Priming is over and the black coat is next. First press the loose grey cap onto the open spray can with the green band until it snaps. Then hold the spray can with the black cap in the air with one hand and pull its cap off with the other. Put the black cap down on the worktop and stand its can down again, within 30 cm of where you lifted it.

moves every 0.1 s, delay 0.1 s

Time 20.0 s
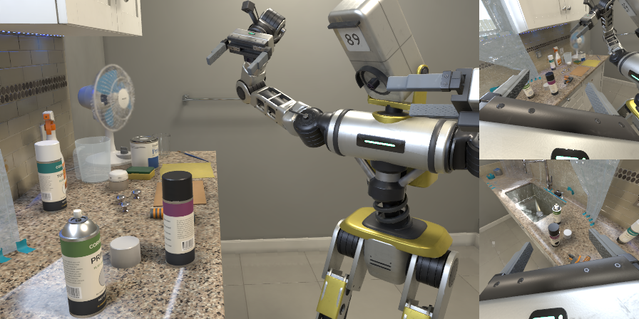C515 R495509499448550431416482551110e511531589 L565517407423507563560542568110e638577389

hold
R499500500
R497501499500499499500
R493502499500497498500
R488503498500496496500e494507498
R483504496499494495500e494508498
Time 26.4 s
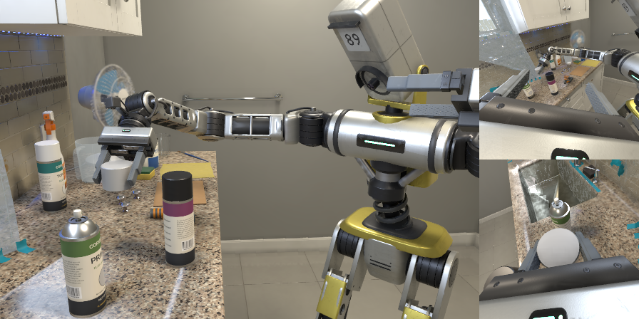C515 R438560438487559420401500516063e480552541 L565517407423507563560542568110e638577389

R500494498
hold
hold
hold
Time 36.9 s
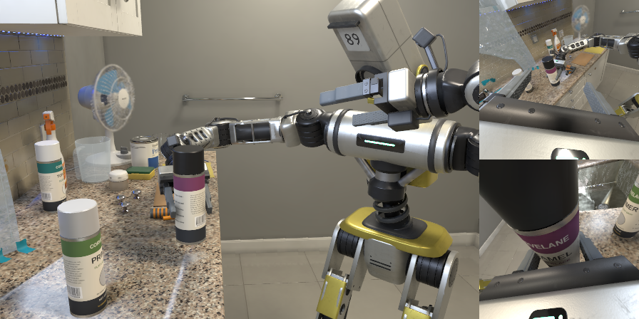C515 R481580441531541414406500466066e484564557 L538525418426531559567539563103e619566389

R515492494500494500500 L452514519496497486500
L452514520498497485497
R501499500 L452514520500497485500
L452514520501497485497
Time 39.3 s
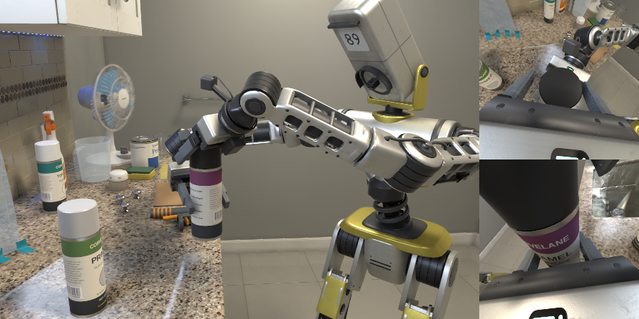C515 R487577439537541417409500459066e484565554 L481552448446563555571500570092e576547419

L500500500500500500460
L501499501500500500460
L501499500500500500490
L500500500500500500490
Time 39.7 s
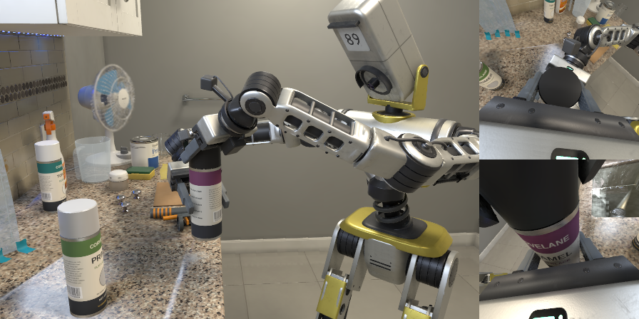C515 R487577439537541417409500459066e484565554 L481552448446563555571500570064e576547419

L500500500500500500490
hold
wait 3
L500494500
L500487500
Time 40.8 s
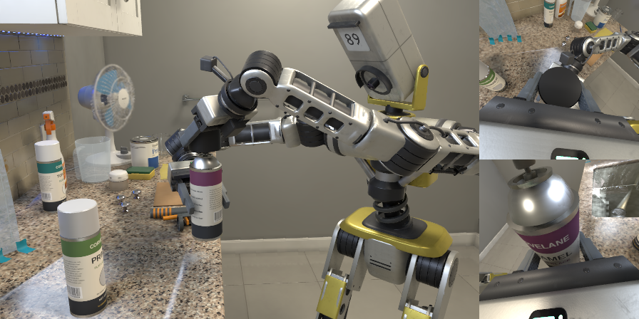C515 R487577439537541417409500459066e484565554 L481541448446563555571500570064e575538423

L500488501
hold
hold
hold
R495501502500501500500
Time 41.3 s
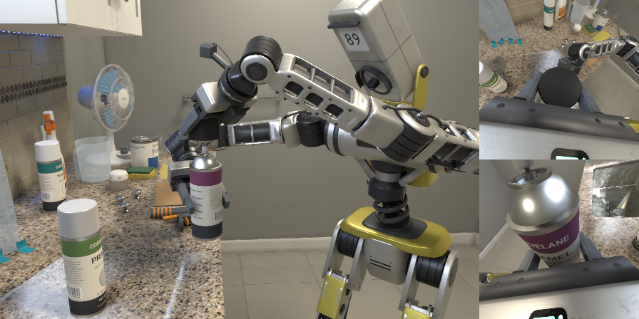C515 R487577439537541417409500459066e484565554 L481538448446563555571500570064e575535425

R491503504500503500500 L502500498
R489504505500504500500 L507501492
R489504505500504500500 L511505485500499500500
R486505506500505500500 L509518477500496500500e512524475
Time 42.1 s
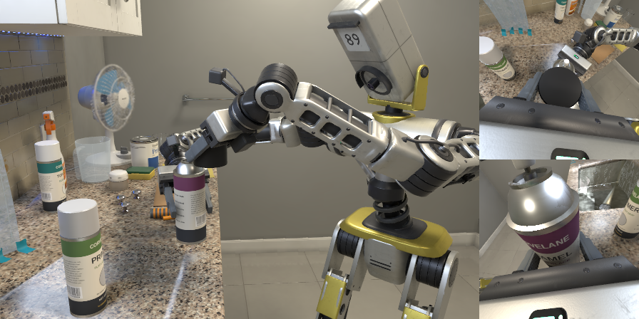C515 R475582444526541413404500471066e486565560 L483553434440563549563500578064e581552412

R490511505500505500500 L488546478500489500500
R494512503500504500500 L489546478500489500500
R496514502500504500500 L489546478500489500500
R497513501500504500500 L488546477500489500500
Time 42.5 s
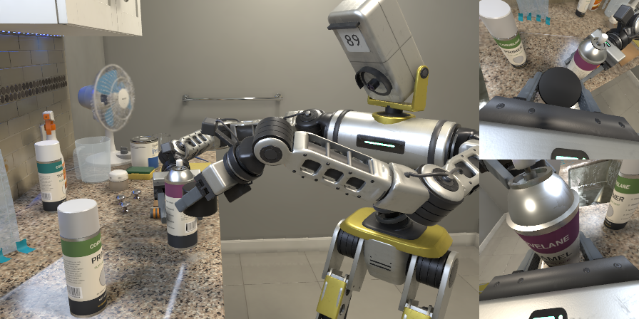C515 R471588445520541411402500478066e487565562 L478574425432563538549500587064e583562410

R497513501500504500500 L488546477499489500500
R498510501500503500500 L489547479499489500500
R499507501 L491547482500489500500
R500505501 L495542488500491500500
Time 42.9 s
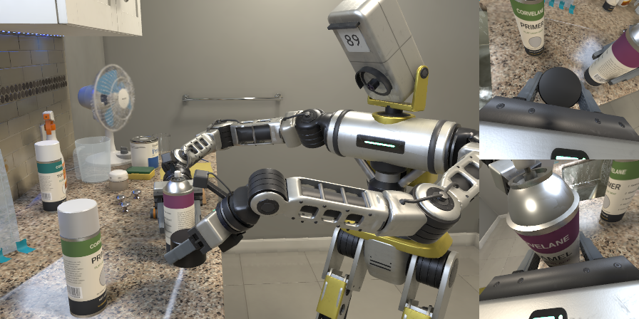C515 R470593446515541410401500483066e487566563 L473594415427563526534500594064e583571412

R500504500e500496501 L498536495500495500500
R500503500e500496501 L500528499500497500500
R500502500 L500520501
R500503500 L500510500
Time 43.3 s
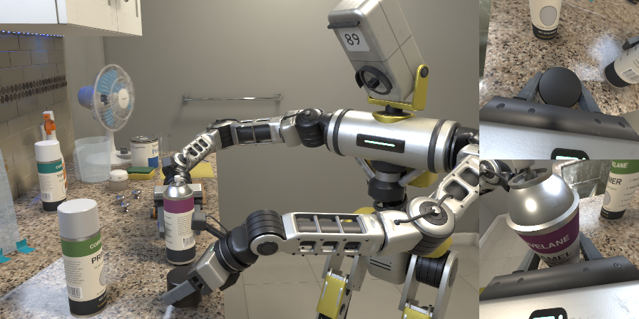C515 R470595446515541410401500483066e487565562 L472609413425563521527500596064e584576414

R500502500 L500502500500500500526
R500502501500501500500 L501500500
R500502501
hold
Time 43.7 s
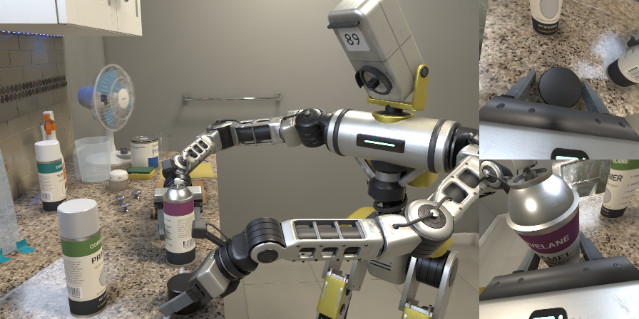C515 R470597446515541410401500484066e487566563 L472611413425563521527500596090e584577414

R500500500
hold
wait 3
R500501500500500500535
hold
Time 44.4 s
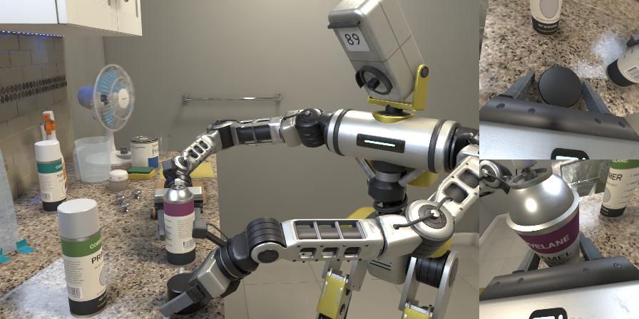C515 R470597446515541410401500484067e487566563 L472611413425563521527500596090e584577414

hold
hold
R500499504 L503496499
R499496511 L509491497
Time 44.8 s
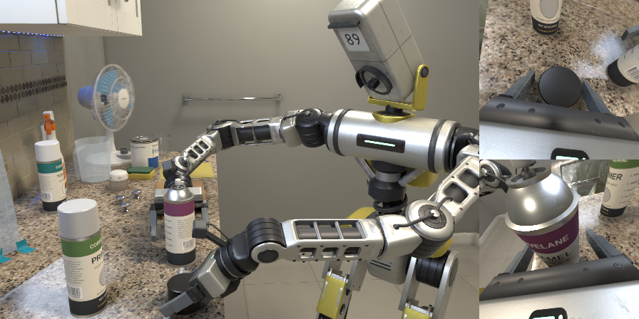C515 R470597446515541410401500484101e487566563 L472610413425563521527500596090e584577414

R497493521 L516483495
R495490532 L524474493e523502478
R494487539 L526465493e524497477
R494485541 L524461493
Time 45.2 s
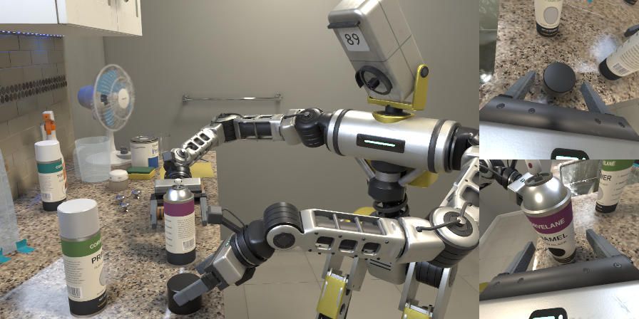C515 R468593459514541410401500484101e492559573 L481599410425563520526500596090e593576405

R495485536 L519462495500501500500
R495487529 L515469496
R497492519 L510480497
R498497509 L504490499
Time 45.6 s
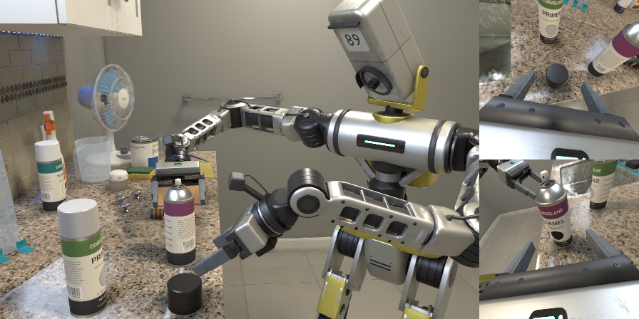C515 R466587472514541410401500484101e497550580 L488586408425563521527500596090e598572399

hold
R500500500 L500500500
L500500500
hold
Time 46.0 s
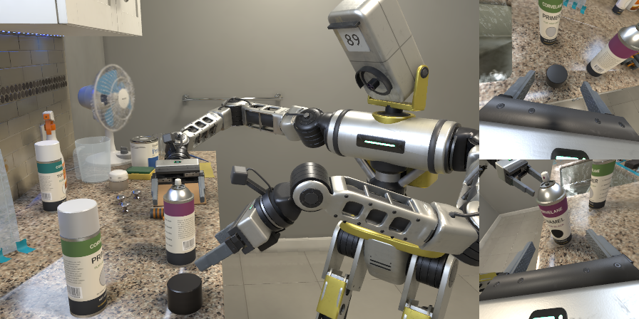C515 R466587473515541410401500484101e498550581 L488585408425563521527500596090e599571399

hold
hold
hold
hold
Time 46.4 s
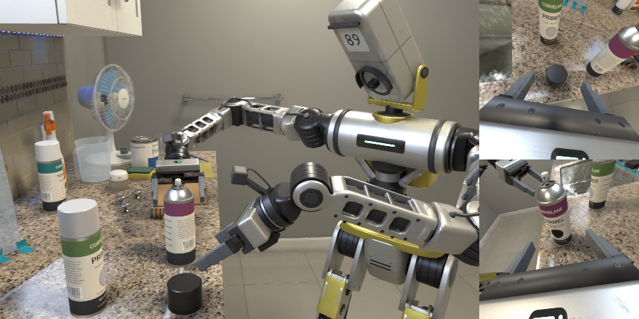C515 R466587473515541410401500484101e498550581 L488585408425563521527500596090e598571399

hold
hold
hold
hold
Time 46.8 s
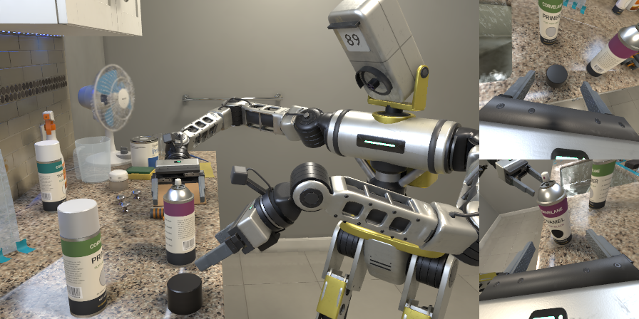C515 R466587473515541410401500484101e498550581 L488585408425563521527500596090e598571399

done
